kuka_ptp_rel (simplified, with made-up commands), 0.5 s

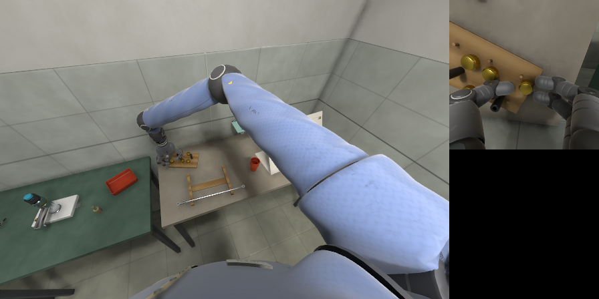R joints 92 -12 -123 67 -62 10 69, 788 244 14, 6 -6 -100, -23 97 -7, 35, tips 0 -30 159, 15 28 159, -15 28 160. Torso joints 797. Base. Camera 137 -11 792, 67 -9 -74, -14 -99 0

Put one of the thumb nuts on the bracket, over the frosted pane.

PTP_REL {A1 -0.04, A2 -0.04, A3 -0.02, A4 -0.12, A5 0.00, A6 0.03, A7 -0.06}
GRIP(26.2)
SET_thumb({thumb_x 0.0, thumb_y 3.8, thumb_z 0.0})
SET_index({index_x 0.0, index_y -4.1, index_z 0.2})
SET_middle({middle_x 0.0, middle_y -5.0, middle_z -0.2})
